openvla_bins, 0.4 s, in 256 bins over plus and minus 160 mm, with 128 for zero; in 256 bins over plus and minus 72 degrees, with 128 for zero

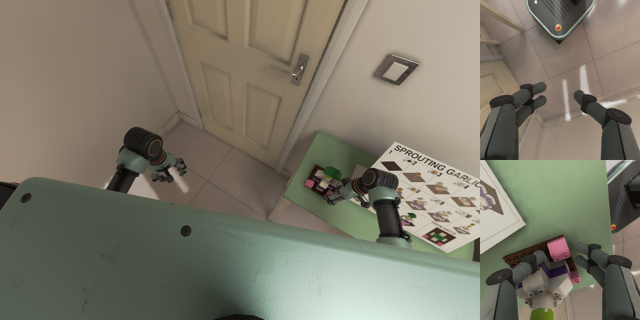R 397 145 804, -16 34 93, -78 53 -33, 46, tips 0 -32 145, 12 31 146, -12 31 146. L -254 56 709, 0 43 90, -86 47 -22, 42, tips 0 30 146, 12 -29 147, -12 -28 146. Base. Camera 1571, 0 -43 -90

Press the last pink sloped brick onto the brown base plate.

111 138 118 128 128 128 92 128 128 128 128 128 128 128 128 128 128 128 128 128 128 128 84 128 128 128 128 128 128 128 128 128 128 128 128
